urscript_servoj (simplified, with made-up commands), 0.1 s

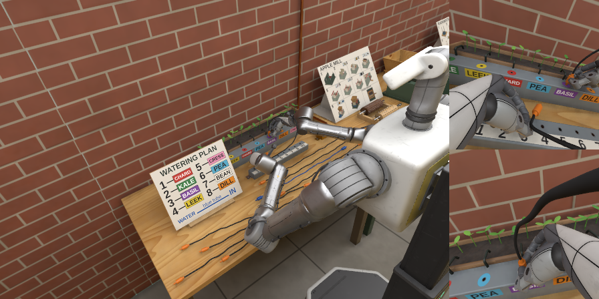R joints 36 24 -35 85 21 -49 83, 787 -104 95, 24 65 -72, 93 -37 -3, 1, tips 18 40 122, 19 64 124, 7 49 68, -11 46 60. L joints 27 26 -48 99 8 -48 100, 670 23 55, 19 -71 -68, -95 -30 5, 0, tips 19 -46 122, 20 -55 124, 7 -48 68, -11 -47 60. Torso joints 763. Base. Camera -227 740 1003, 70 -38 -60, -55 -83 -12
right: servoj([0.6242, 0.4260, -0.6098, 1.4826, 0.3633, -0.8517, 1.4565])
right: rq_move(253)
right: set_thumb([0.018, 0.040, 0.122])
right: set_index([0.019, 0.064, 0.124])
right: set_middle([0.007, 0.049, 0.068])
right: set_ring([-0.011, 0.046, 0.060])
left: servoj([0.4665, 0.4526, -0.8305, 1.7326, 0.1317, -0.8404, 1.7502])
left: rq_move(255)
left: set_thumb([0.019, -0.046, 0.122])
left: set_index([0.020, -0.055, 0.124])
left: set_middle([0.007, -0.048, 0.068])
left: set_ring([-0.011, -0.047, 0.060])
set_torso([0.763])
set_base([0.000, 0.000, 0.0000])

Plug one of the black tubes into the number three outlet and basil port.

right: servoj([0.6221, 0.4234, -0.6106, 1.4754, 0.3612, -0.8444, 1.4545])
right: rq_move(255)
right: set_thumb([0.020, 0.064, 0.110])
right: set_index([0.023, 0.043, 0.112])
right: set_ring([-0.011, 0.045, 0.061])
left: set_thumb([0.022, -0.070, 0.109])
left: set_index([0.025, -0.032, 0.107])
left: set_ring([-0.011, -0.046, 0.060])
set_base([0.000, 0.000, -0.0001])
